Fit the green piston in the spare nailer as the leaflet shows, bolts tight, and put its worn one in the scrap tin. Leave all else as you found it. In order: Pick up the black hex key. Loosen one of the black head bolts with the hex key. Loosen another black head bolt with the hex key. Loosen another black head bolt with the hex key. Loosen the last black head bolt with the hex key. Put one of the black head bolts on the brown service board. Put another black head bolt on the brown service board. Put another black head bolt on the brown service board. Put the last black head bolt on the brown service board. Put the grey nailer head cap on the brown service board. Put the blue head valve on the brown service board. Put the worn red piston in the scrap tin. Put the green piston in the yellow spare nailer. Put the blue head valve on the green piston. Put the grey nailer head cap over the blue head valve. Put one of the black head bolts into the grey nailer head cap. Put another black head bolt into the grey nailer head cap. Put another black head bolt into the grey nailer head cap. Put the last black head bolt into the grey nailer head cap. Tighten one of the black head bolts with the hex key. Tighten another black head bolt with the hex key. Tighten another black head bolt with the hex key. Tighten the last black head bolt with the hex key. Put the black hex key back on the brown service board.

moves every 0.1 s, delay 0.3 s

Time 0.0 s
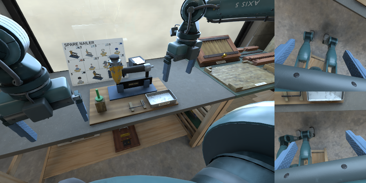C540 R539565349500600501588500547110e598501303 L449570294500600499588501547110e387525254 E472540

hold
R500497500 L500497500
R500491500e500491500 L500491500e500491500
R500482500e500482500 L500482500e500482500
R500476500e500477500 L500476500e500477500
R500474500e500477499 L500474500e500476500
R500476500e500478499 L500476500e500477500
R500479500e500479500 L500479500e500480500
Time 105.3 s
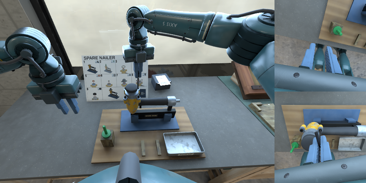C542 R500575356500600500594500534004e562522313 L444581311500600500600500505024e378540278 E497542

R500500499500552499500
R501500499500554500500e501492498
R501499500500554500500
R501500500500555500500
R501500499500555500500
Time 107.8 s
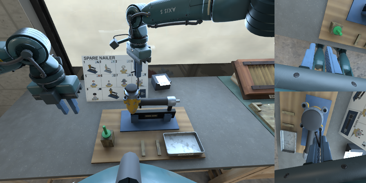C542 R500573356500600500473500596004e554504306 L444581311500600500600500505024e378540278 E497542

R501502501
R500504500500502500500
R500506500
hold
hold
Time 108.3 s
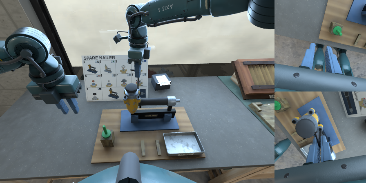C542 R500574356500600500521500598004e552501304 L444580311500600500600500505024e378540278 E497542

hold
R500502500500477500500
R500502499500454500500
R500502499500446500500
R501502499500445500500
R501502499500445500500
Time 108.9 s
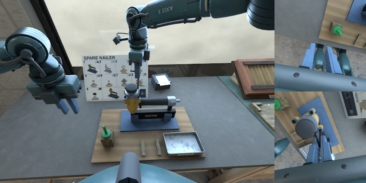C542 R500575356500600500499500600004e553503306 L444581311500600500600500505024e378540278 E497542

R502502499500445501500e507507504
R502502500499444501500
R501502500500444500500
R501502500500445500500
R501501500500445500500
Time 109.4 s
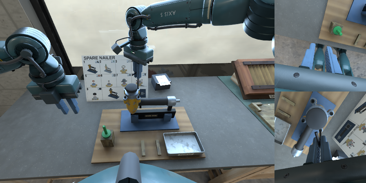C542 R500575355499600500415499552004e557507308 L444581311500600500600500505024e378540278 E497542

R501501500500444500500
R502501500500444501500
R501501500500445501500e504507503
R501501501500445500500
R501501501500446500500
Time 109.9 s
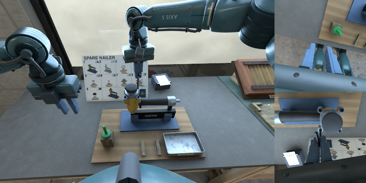C542 R500575355500600500407500464004e559512310 L444581311500600500600500505024e378540278 E497542

R501501501500446500500
R500501501500445500500
R500501501500445500500e500506502
R500501501500445500500
R500501501500446500500
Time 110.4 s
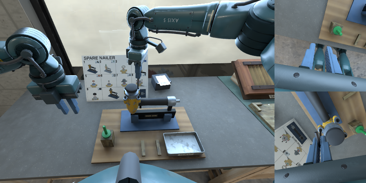C542 R501575356500600500482500402004e561516311 L444581311500600500600500505024e378540278 E497542

R500501501500446500500
R501501501500445501500
R500501500500445500500e500504501
R500501501500446500500
R500502501500446500500
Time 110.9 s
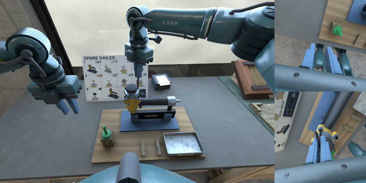C542 R500575356500600500574500433004e561520312 L444581311500600500600500505024e378540278 E497542

R500501500500449500500
R500497500500468500500
R500494500500492499500
R500493501500521499500
R500497500500543499500
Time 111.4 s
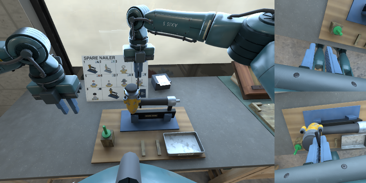C542 R500575356500600500597500525004e562522313 L444581311500600500600500505024e378540278 E497542

R501500500500552500500e501492498
R501500500500554500500
R501499500500555500500
R501500499500554500500
R500500499500554499500
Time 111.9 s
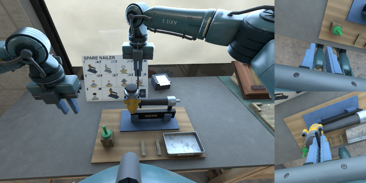C542 R500573356500600500599500483004e561520313 L444581311500600500600500505024e378540278 E497542

R500500499500555499500
R500500499500555500500e499491497
R501500499500554500500
R500499499500555500500
R500500499500555500500
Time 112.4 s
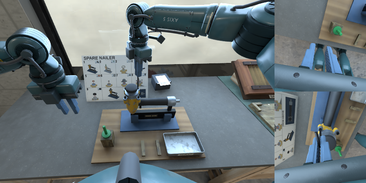C542 R501573356500600500528500404004e561516311 L444581311500600500600500505024e378540278 E497542

R499500499500555499500
R499500500499554499500
R500500499500554500500e496490497
R500500499500555500500
R499500499500555500500
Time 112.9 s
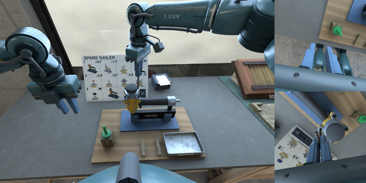C542 R500573356500600500433500426004e560513310 L444580311500600500600500505024e378540278 E497542

R499500501499554499500
R499500501499554499500
R499500500500554499500
R499500500500554499500
R499500500500555500500e492489495
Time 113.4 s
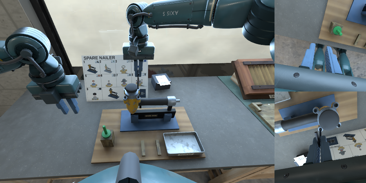C542 R500573356500600500402500518004e557508308 L444580311500600500600500505024e378540278 E497542

R500500501500555500500
R499500500500555499500
R499500500500554499500
R500500501500551500500
R501501500500532500500
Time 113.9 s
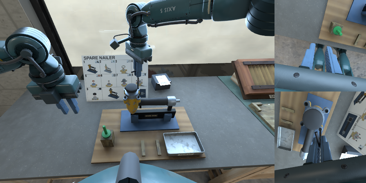C542 R500573356500600500454500589004e555504306 L444581311500600500600500505024e378540278 E497542

R501503500
R500504500500502500500
R500505500
R500504500
hold
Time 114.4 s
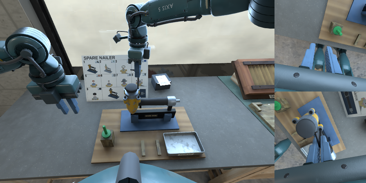C542 R500573356500600500521500598004e552501304 L444581311500600500600500505024e378540278 E497542

hold
R500502500499477500500
R500502499500454500500
R501502499500445501500
R501502499500444501500
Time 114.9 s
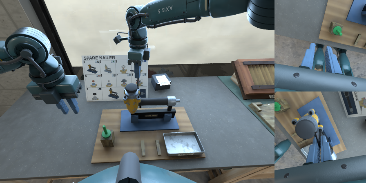C542 R500574356500600500518500598004e552501305 L444581311500600500600500505024e378540278 E497542

R501502499500445500500e506508504
R501502499500445500500
R501502499500444500500
R501502499500444500500
R501501500499444500500
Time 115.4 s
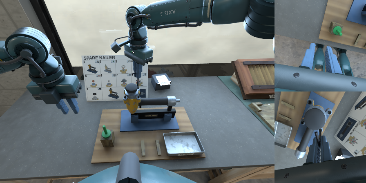C542 R500574356500600500421500561004e556506308 L444580311500600500600500505024e378540278 E497542

R502501501499445501500
R502501500500445501500e505506503
R501501500500445501500
R501501501500444500500
R501501501500445500500
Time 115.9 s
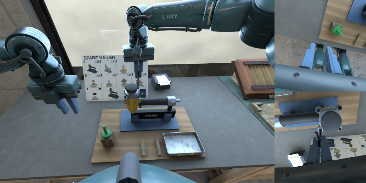C542 R500574356500600500403500474004e559511309 L444580311500600500600500505024e378540278 E497542

R500501501500446500500
R500501501500445500500
R501501501500445501500
R501501501500445501500e502505502
R501501501500445501500
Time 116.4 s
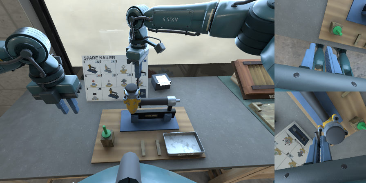C542 R500574356501600500482500402004e561516311 L444580311500600500600500505024e378540278 E497542

R500501501500445500500
R500501501500446500500
R500501501500446500500
R499501501500445500500
R499501500501448500500e499502501
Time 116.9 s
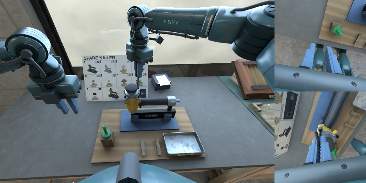C542 R501574356500600500568500426004e562519312 L444581311500600500600500505024e378540278 E497542

R500498500501468500500
R500494500500489500500
R500491500
R500492500
hold
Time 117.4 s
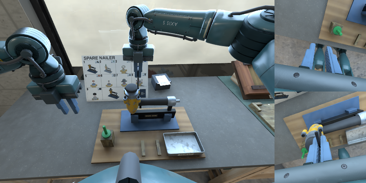C542 R500574356500600500600500496004e561521313 L444581311500600500600500505024e378540278 E497542

hold
hold
R517490499500501500500
R536481497500502500500
R548484493500504501500
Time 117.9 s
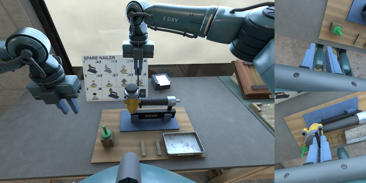C542 R500571356500600500600500496004e561520312 L444581311500600500600500505024e378540278 E497542

R550493489500506500500 L503500501500501500500
R550498488499507499500 L512499509500508500500
R550498488499507499500 L522499518500515500500
R551499488500507500500e543499478 L527499522500518501500e524496528
R551498489500507500500 L529498522501518501497e525494526
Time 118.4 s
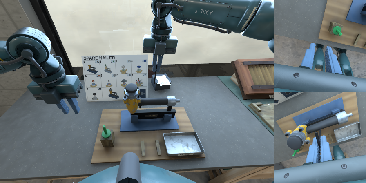C542 R521566353500600501599500489004e578517308 L445581312501600500600499503024e378540278 E497542

R551497488500507500500 L528497521501518500500
R550498489499507500500 L527498521500518500500
R551498489499506500500 L528499522500518500500
R550498488500506499500 L528499522501519500500
R550498488500507499500 L528498521501519500500
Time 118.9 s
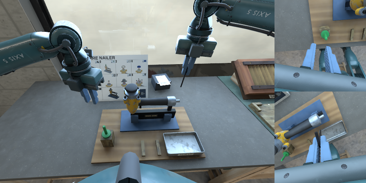C542 R549565346500600501597500476004e601518296 L460580323500600500595500470021e391539291 E497542

R547498489500507500500 L528498521500518499500
R530499493 L530501520500516499500
L530505517501513500500
L525510510501508500500
L519512504
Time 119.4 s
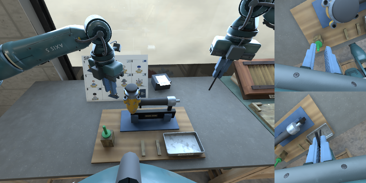C542 R575564340499600500594501465004e617523281 L475579335500600499580499440021e407538302 E497542

L511508501
hold
hold
hold
hold
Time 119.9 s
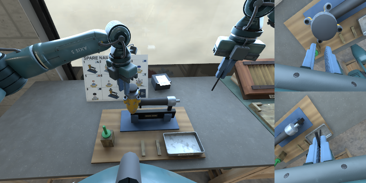C542 R575564340500600500594500465004e619524280 L485583339500600500573500432021e418539306 E497542

L500506501
L499511502
L499514502
L500515501
L500515500
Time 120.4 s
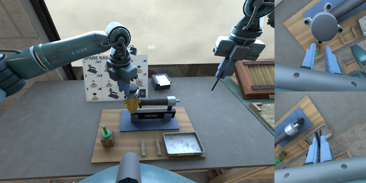C542 R575564340500600500594500465004e619524280 L485585339500600500573500432021e418540306 E497542

L500514500
L500509500
L500503500
hold
L500499500500500501495
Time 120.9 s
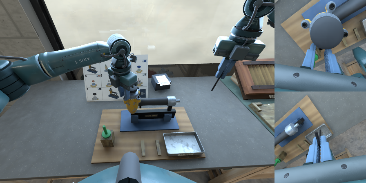C542 R575564340500600500594500465004e619524280 L485593339500600500573500432021e418544306 E497542

hold
L500500500
L500500500500500500495
hold
L500500500500500500497
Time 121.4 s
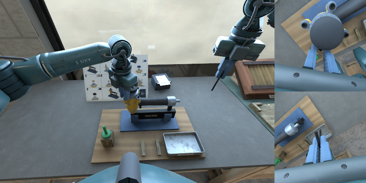C542 R575564340500600500594500465004e619524280 L485593339499600500573501432016e418544306 E497542

hold
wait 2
L500498500500500500497
L500497500
L500497500
hold
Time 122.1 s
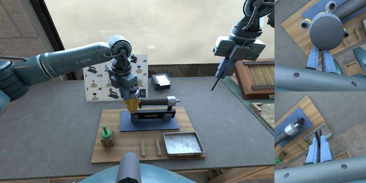C542 R575564340500600500594500465004e619524280 L485593339499600500573501432009e418544306 E497542

hold
hold
L499493499
L498486495500498499500
L498489480500493499500
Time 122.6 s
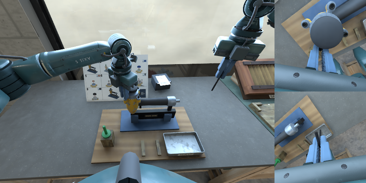C542 R575564340500600500594500465004e619524280 L485592339499600500574501432009e418543306 E497542

L500499465500488500500
L503514464499486500500
L507527472499485500500
L510537475499485500500
L512542474500485500500
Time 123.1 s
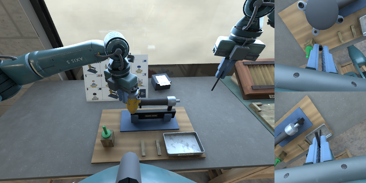C542 R575564340500600500594500465004e619524280 L485589329500600501581500442009e415542305 E497542

L512543472500485500500
L511543472500485500500
L511543473500485500500
L511543473500485500500
L511541475500485500500
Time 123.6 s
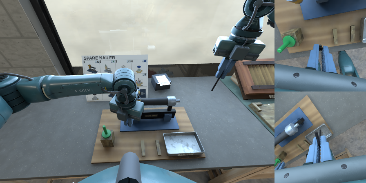C542 R575564340500600500594500465004e619524280 L490610314500600500594500467009e416553304 E497542

L510540478500485499500
L507544483500485499500
L504546488500487500500
L502534494499492500500
L501517499
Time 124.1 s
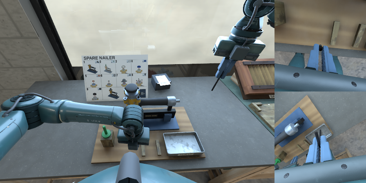C542 R575564340500600500594500465004e619524280 L496635300500600500600500497009e422570301 E497542

L500506501
hold
hold
L500500500
hold
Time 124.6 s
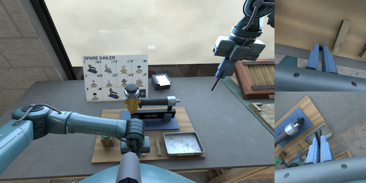C542 R575564340500600500594500465004e619524280 L497644299500600500600500504009e423575299 E497542

hold
R500499500
L500500501500500500510
hold
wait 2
L500499500
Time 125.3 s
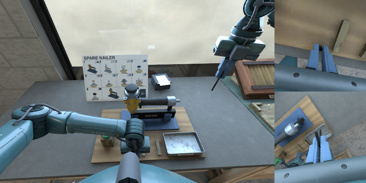C542 R575564340500600500594500465004e619524280 L497644298500600500600500504013e423575299 E497542

L500485500500498500500
L500468500500494500500
L501457508500489500500
L503455518500486500500
L505455526500485500500
L506456530500484500500
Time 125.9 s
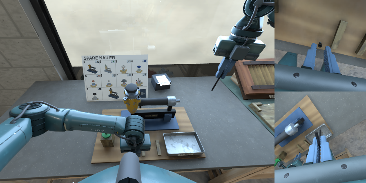C542 R575564340500600500594500465004e619524280 L497635299500600500599500510019e422570301 E497542

L506456532500484500500
L506456533500484500500
L506457532500484500500
L507457532500484500500
L506457532500484500500
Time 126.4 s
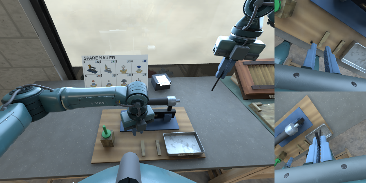C542 R575564340500600500594500465004e619524280 L500611314500600500592500539019e426558306 E497542

L505460531500485500500e512468505
L500470532500484500500e508472503
L494482532500484500500
L493496522500490500500
L495506510
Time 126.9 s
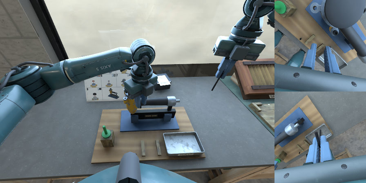C542 R575564340500600500594500465004e619524280 L503590330500600500579500562019e432546309 E497542

L498509502
L499504500501500500500
hold
L500500500
hold
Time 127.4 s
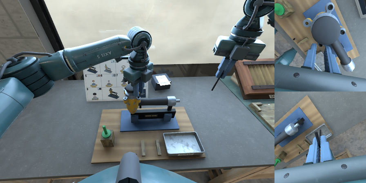C542 R575564340500600500594500465004e619524280 L500588340500600500568500573019e432543309 E497542

L501504500
L501508500
L501511500
L500511500
L500508500
hold
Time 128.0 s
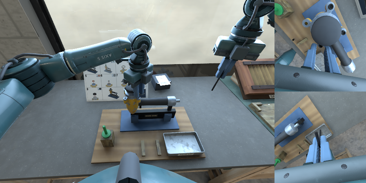C542 R575564340500600500594500465004e619524280 L500589340500600500568500573019e432544309 E497542

hold
L500500500500499500495
hold
L500500500500500500496
hold
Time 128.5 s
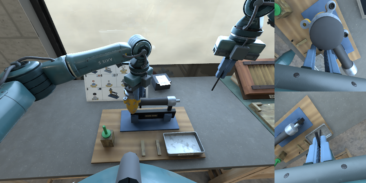C542 R575564340500600500594500465004e619524280 L500593340500600500568500573019e432546309 E497542

L500500500500500500497
hold
hold
L500498500
L500497500
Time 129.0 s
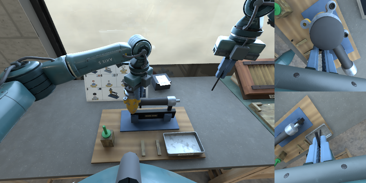C542 R575564340500600500594500465004e619524280 L500593340500600500568500574009e432546309 E497542

L500497500
hold
hold
hold
L501492499500501500500
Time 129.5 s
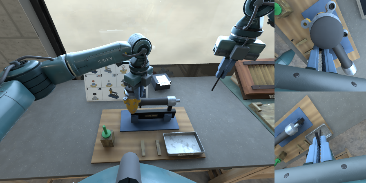C542 R575564340500600500594500465004e619524280 L500592340500600500568500574009e432545309 E497542

L504486495500502500500
L512490480500507500500
L518499466500512500500
L516513465500515500500
L510527472500515500500
L508537474499515500500
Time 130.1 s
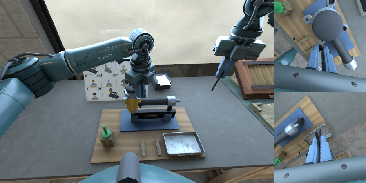C542 R575564340500600500594500465004e619524280 L504588334500600500573500568009e434544309 E497542

L508541473499514500500
L508543472500515500500
L508543472500515500500
L508543472500515500500
L508542473500515500500
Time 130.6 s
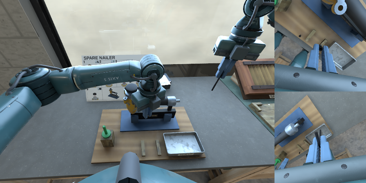C542 R575564340500600500594500465004e619524280 L509602319500600500588500548009e435551309 E497542

L507540475500514500500
L506539478500514500500
L505544483500514500500
L503546489500513500500
L501533495500508500500
